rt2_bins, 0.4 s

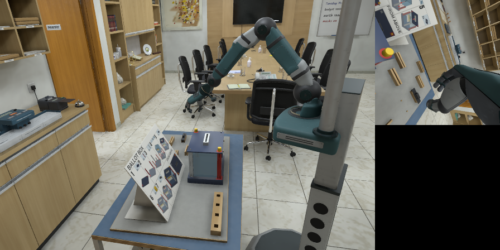R 647 56 275, 22 -35 -91, 81 59 -3, 33, tips 15 23 125, 21 71 126, 4 71 126. Base. Camera -161 1187 807, 56 -72 -41, -80 -59 -4

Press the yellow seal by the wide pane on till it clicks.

0 88 182 121 129 128 156 166 128 128 128 128 128 128 128 128 128 128 128 128
